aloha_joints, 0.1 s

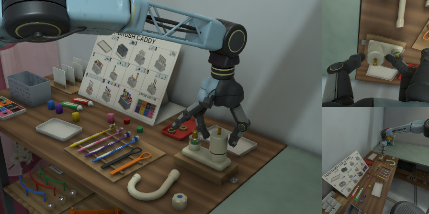R joints 42 68 57 67 124 -70 68, 880 -228 126, 1 0 -100, -56 83 -1, 57, tips 0 -41 176, 30 122 159, 0 39 178, -30 121 160. Torso joints 550. Camera 347 -1058 683, 36 83 -44, 92 -40 0
[0.733, 1.195, 0.987, 1.172, 2.172, -1.221, 1.194, 0.37, 0.000, -0.041, 0.176, 0.030, 0.122, 0.159, 0.000, 0.039, 0.178, -0.030, 0.121, 0.160, 0.550]

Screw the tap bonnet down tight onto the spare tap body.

[0.748, 1.217, 1.038, 1.174, 2.118, -1.245, 0.822, 0.38, 0.000, -0.042, 0.176, 0.030, 0.124, 0.157, 0.000, 0.039, 0.178, -0.030, 0.124, 0.157, 0.550]
